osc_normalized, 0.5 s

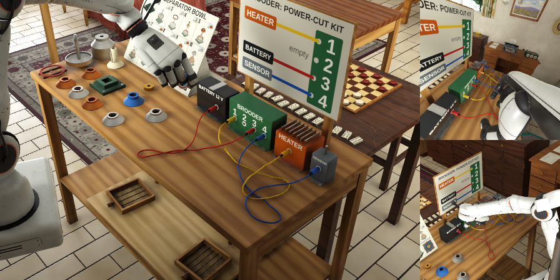R 607 251 201, 34 14 -93, 37 -93 -1, 37, tips 21 26 166, 21 107 167, 9 61 105, -14 57 94, -30 55 85. Base. Camera 235 -1037 951, 27 76 -59, 94 -34 0

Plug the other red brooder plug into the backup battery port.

[-0.058, -0.023, 0.034, 0.000, 0.000, 0.000, 0.46, 0.000, 0.000, 0.000, 0.000, 0.000, 0.000, 0.000, 0.000, 0.000, 0.000, 0.000, 0.000, 0.000, 0.000, 0.000, 0.000, 0.000, 0.000]
